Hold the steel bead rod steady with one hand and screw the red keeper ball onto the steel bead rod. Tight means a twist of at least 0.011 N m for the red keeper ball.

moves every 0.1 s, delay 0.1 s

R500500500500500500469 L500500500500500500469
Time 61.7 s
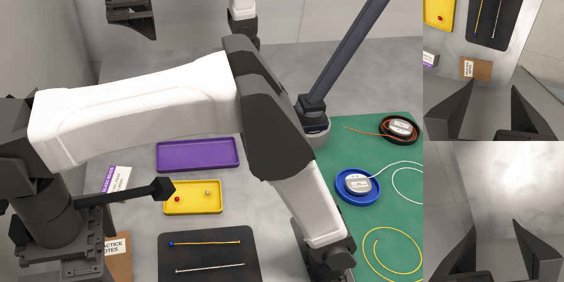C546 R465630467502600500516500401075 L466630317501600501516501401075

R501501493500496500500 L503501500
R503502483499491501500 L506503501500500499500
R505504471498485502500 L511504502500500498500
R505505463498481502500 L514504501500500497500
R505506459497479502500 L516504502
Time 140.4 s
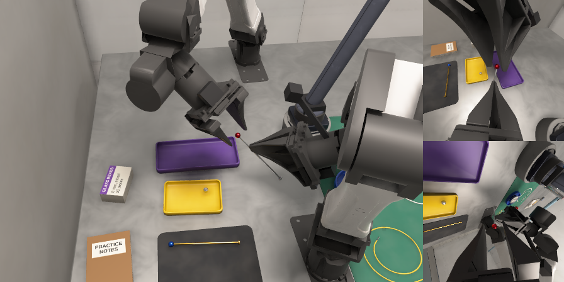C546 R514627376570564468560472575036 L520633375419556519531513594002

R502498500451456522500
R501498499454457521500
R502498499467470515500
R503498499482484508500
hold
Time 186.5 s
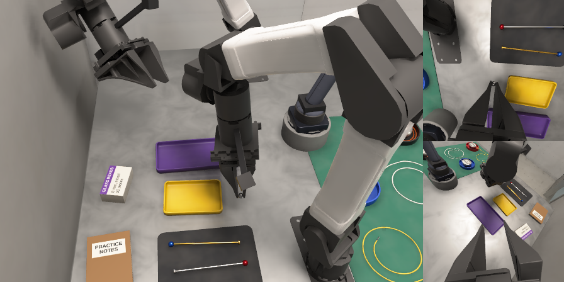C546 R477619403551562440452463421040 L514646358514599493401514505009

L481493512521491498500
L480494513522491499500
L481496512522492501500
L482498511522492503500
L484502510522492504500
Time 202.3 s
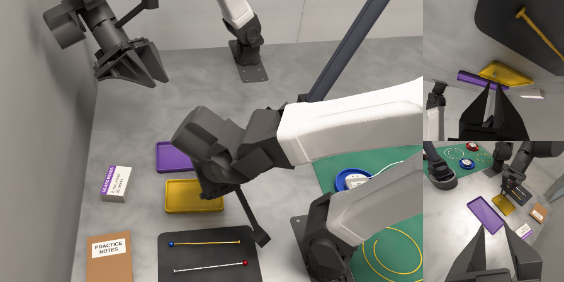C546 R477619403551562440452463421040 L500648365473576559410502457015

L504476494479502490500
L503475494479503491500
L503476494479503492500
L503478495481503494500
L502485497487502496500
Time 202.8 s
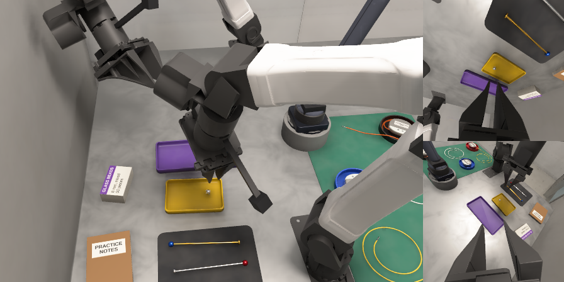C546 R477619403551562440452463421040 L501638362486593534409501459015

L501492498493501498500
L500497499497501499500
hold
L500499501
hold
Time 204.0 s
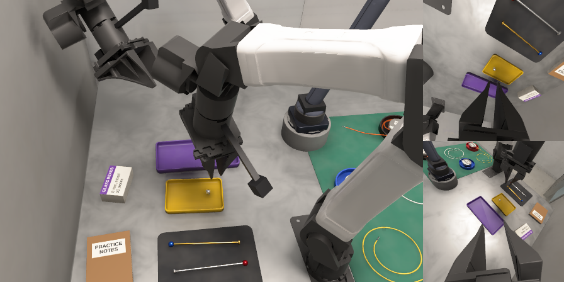C546 R477619403551562440452463421040 L502635361489596526408500461015

done
